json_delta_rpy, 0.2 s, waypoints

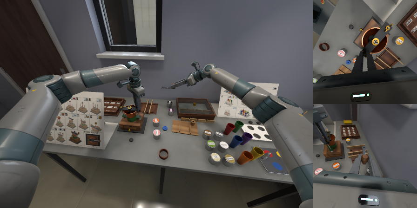R 854 -52 270, 32 76 -57, 92 -39 0, 27. L 671 186 187, 0 0 -100, 68 73 0, 13. Base. Camera 143 9 641, 78 8 -62, 10 -100 0

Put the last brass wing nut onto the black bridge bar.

{"right": {"position": {"x": 0.2, "y": -0.1, "z": 0.1}, "rotation": {"roll": 0.1, "pitch": 0.0, "yaw": 0.0}, "grip": 0.00}, "left": {"position": {"x": 0.2, "y": -0.3, "z": -1.0}, "grip": 0.01}, "base": {"forward": 0.0, "left": -0.1, "turn_left": 0.0}}
